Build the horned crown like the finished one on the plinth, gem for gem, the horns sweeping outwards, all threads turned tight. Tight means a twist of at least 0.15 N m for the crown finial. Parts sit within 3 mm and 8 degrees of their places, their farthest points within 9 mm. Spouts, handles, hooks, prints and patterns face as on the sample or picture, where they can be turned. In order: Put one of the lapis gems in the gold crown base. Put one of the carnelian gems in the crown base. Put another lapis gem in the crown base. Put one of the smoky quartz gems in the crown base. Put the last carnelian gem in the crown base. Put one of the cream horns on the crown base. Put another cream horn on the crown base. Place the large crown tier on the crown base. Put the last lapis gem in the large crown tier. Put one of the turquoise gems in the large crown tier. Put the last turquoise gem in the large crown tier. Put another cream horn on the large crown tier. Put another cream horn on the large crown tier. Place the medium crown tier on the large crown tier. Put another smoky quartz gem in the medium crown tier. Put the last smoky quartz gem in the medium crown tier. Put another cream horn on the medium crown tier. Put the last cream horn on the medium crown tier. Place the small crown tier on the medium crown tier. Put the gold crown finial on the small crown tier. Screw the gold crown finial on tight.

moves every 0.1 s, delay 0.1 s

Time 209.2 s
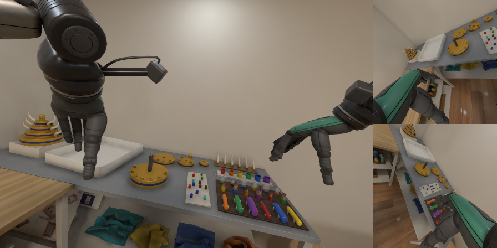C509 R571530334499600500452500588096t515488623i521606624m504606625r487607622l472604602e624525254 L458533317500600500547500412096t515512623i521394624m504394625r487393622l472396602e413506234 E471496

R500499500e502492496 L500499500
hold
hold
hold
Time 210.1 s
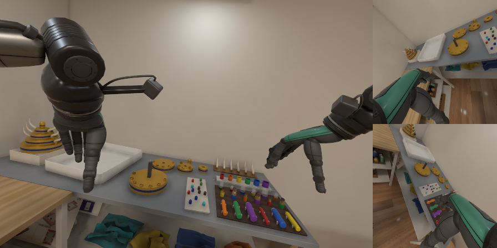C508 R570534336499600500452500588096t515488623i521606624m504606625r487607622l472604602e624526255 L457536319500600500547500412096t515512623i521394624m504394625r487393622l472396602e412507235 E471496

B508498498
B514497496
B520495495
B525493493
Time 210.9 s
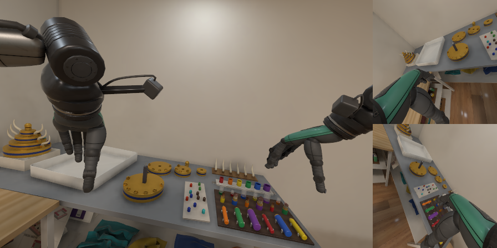C508 R570534336499600500452499588096t515488623i521606624m504606625r487607622l472604602e623526256 L457536319500600500547500412096t515512623i521394624m504394625r487393622l472396602e412507237 E471496

B542489488
B543489488
B544489488
B543488488
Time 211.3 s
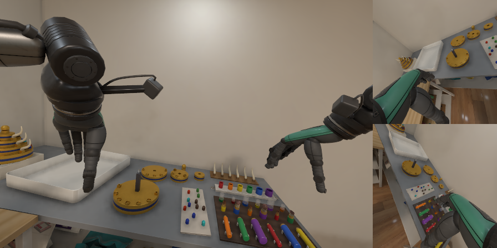C508 R570534336499600500452500588096t515488623i521606624m504606625r487607622l472604602e623526256 L457536319500600500547500412096t515512623i521394624m504394625r487393622l472396602e412507237 E471496

B541489488
B539490489
B536491491
B532492492
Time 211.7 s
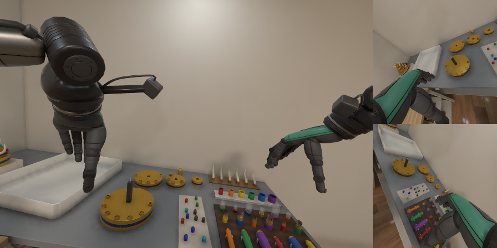C508 R570534336499600500452500588096t515488623i521606624m504606625r487607622l472604602e624526256 L457536319500600500547500412096t515512623i521394624m504394625r487393622l472396602e412507237 E471496

B527493493
B522494493
B517496495
B511498497
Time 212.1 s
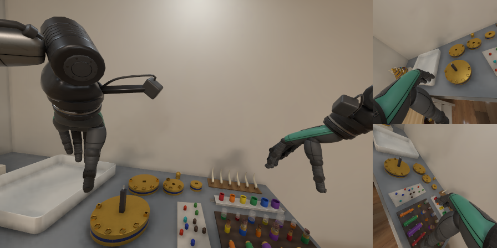C508 R570534336500600500452500588096t515488623i521606624m504606625r487607622l472604602e624526254 L457536319500600500547500412096t515512623i521394624m504394625r487393622l472396602e413507234 E471496

B505499499
B504499499
B507499498
B513498496
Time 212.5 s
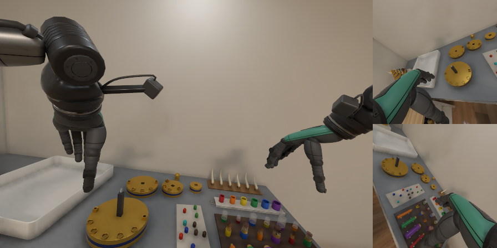C508 R570534336500600500452500588096t515488623i521606624m504606625r487607622l472604602e624526255 L457536319500600500547500412096t515512623i521394624m504394625r487393622l472396602e413507235 E471496

B519498495
B525497494
B530496492
B533495491
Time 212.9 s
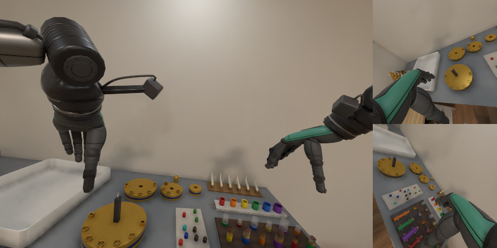C508 R570534336499600500452499588096t515488623i521606624m504606625r487607622l472604602e624526256 L457536319500600500547500412096t515512623i521394624m504394625r487393622l472396602e412507237 E471496

B537495490
B539495490
B542495489
B543494489
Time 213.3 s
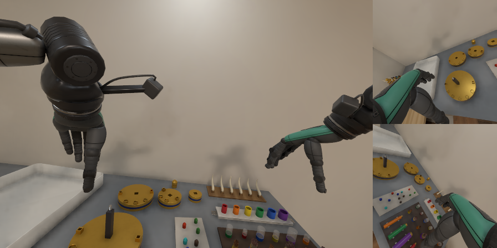C508 R570534336499600500452499588096t515488623i521606624m504606625r487607622l472604602e624526255 L457536319500600500547500412096t515512623i521394624m504394625r487393622l472396602e412507235 E471496

B544494488
B543494488
B542495489
B540495490
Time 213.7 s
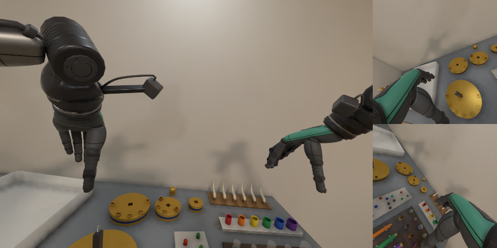C508 R570534336499600500452500588096t515488623i521606624m504606625r487607622l472604602e624526254 L457536319500600500547500412096t515512623i521394624m504394625r487393622l472396602e412507235 E471496

B537495490
B533495491
B529496492
B524497494
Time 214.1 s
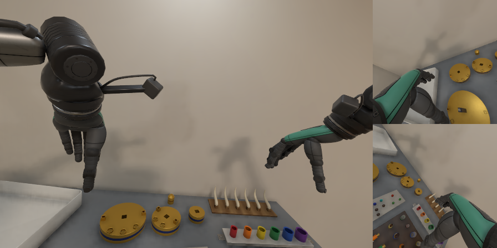C508 R570534336500600500452500588096t515488623i521606624m504606625r487607622l472604602e624526255 L457536319500600500547500412096t515512623i521394624m504394625r487393622l472396602e412507236 E471496

B518498495
B513499497
B507499498
hold
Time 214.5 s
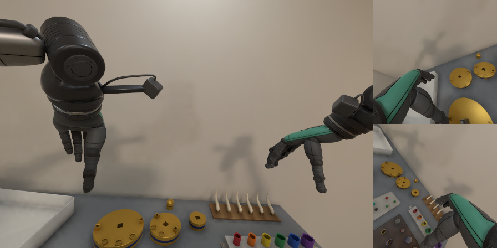C508 R570534336499600500452500588096t515488623i521606624m504606625r487607622l472604602e624526254 L457536319500600500547500412096t515512623i521394624m504394625r487393622l472396602e413507235 E471496

hold
hold
hold
hold
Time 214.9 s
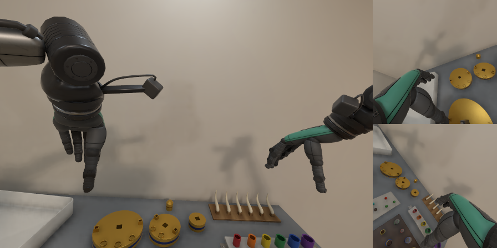C508 R570534336499600500452499588096t515488623i521606624m504606625r487607622l472604602e624526255 L457536319500600500547500412096t515512623i521394624m504394625r487393622l472396602e412507235 E471496

hold
hold
hold
E506509
E523532
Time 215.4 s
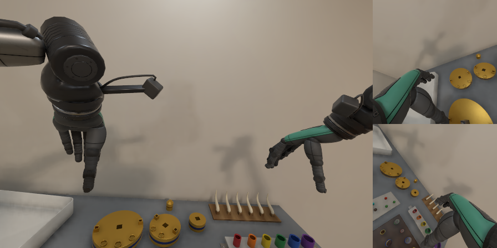C508 R570534336499600500452500588096t515488623i521606624m504606625r487607622l472604602e624526254 L457536319500600500547500412096t515512623i521394624m504394625r487393622l472396602e412507235 E471496

E548566
E570597
E582614
E579609
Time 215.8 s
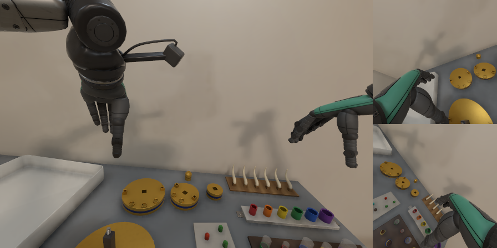C524 R588527323499600500469500595096t515488623i521606624m504606625r487607622l472604602e627519233 L474529326500600500530500405096t515512623i521394624m504394625r487393622l472396602e415500252 E482511

E561584
hold
hold
hold
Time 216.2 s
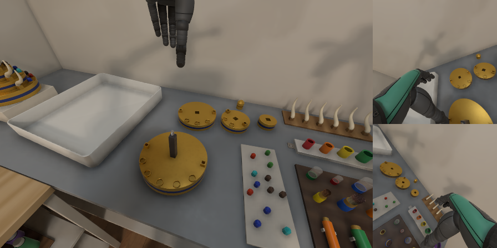C544 R608519304500600500492500600096t515488623i521606624m504606625r487607622l472604602e625511207 L498521333500600500508500400096t515512623i521394624m504394625r487393622l472396602e424492274 E496529

hold
hold
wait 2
L492499502500497499500
L482498506501493498500
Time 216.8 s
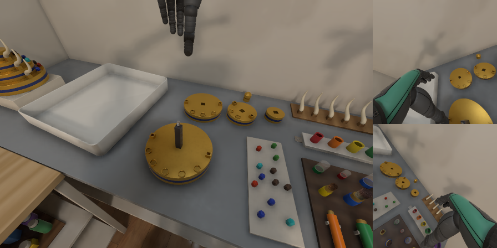C545 R610518302500600500493500600096t515488623i521606624m504606625r487607622l472604602e625510205 L500521334500600500506500400096t515512623i521394624m504394625r487393622l472396602e425492276 E497531

L468498511501489496500
L458497514501485495500
L451496515501482495500e474505490
L449496516502481495500e475503488
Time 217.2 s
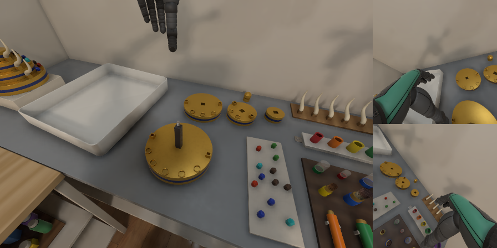C545 R610518302500600500493500600096t515488623i521606624m504606625r487607622l472604602e625510205 L487520338506600502523501403096t515512623i521394624m504394625r487393622l472396602e415494273 E497531

L449496517502481495500e476504488
L449496517502481494500e479504489
L449496517502481494500
L448496516501481495500
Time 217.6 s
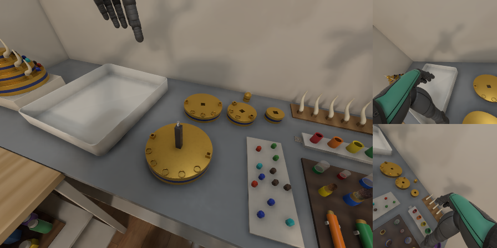C545 R610518302500600500493499600096t515488623i521606624m504606625r487607622l472604602e625510205 L466519345513599507548500412096t515512623i521394624m504394625r487393622l472396602e406496268 E497531

L449497516501482495500
L449496517502482494500
L450496517502481494500e489504492
L449496516502481495500e492501493
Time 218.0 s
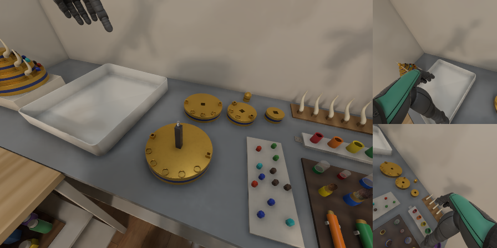C545 R610518302500600500493500600096t515488623i521606624m504606625r487607622l472604602e625510205 L445517352519597513569497428096t515512623i521394624m504394625r487393622l472396602e401498266 E497531

L450496516502481495500
L450496516502481495500
L450497516501481494500
L449496516502481495500
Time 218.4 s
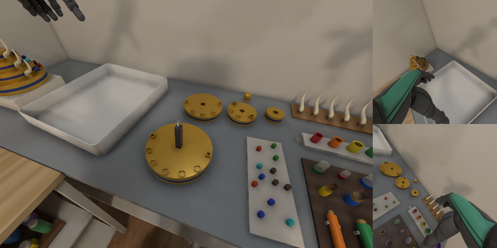C545 R610518302500600500494500600096t515488623i521606624m504606625r487607622l472604602e625510205 L425516359522595521585492448096t515512623i521394624m504394625r487393622l472396602e400500265 E497531

L450496517502481495500
L451497516502481495500e509498508
L452497516502482494500e512497509
L455496515502483495500
